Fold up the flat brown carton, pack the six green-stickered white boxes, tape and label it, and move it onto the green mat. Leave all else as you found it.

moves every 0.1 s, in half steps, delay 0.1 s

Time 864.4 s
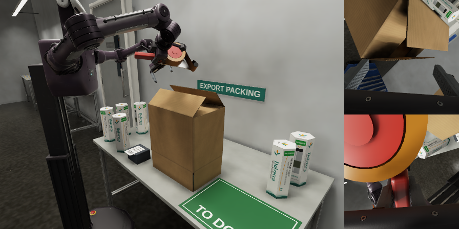C519 R483512507463545581487584448022e434489417 L486543564532565431585449492110e398512649

R604472482521548540500 L505496473485480517500
R607480479523546539500 L506498472485480517500
R608488478524546540500 L505498473485480517500
R608496475524548540500 L506498475485478517500
R607504471526548539500 L505498476485478517500
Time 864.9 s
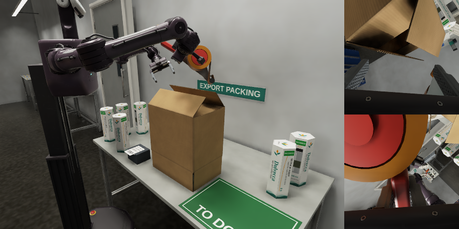C519 R514508501492516598436575483022e438507418 L489543557536561429592464516110e401515647

R606514466527546538500 L504496475487480515500
R604522465529546539500 L505498473487480515500
R602534462530548538500 L506498475485480517500
R597544460532548533500 L508498476485480517500e522506488
R592552460533550532500 L506498478487480518500e517506489
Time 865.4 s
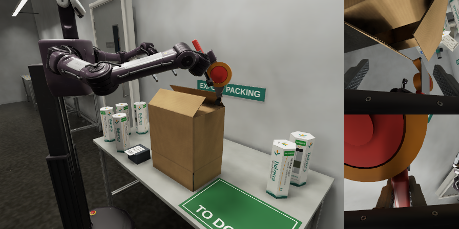C519 R544517489534494594416543533022e439527422 L491543549541557429591482538110e405518645

R585560459536550532500 L505498476485480517500e519508488
R573572458536550529500 L505498476485478517500
R561574462535548525500 L503498477487480515500
R533546480522530515500 L499498487493488510500
R509508497
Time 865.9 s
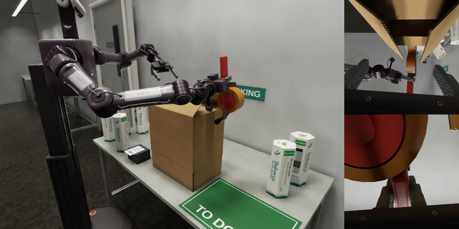C519 R563537478571483568431506573022e434547429 L494543543545555430584501554110e408520643

hold
R491492508
R493494507499500499500 L496498501
hold
R497494503499500499500
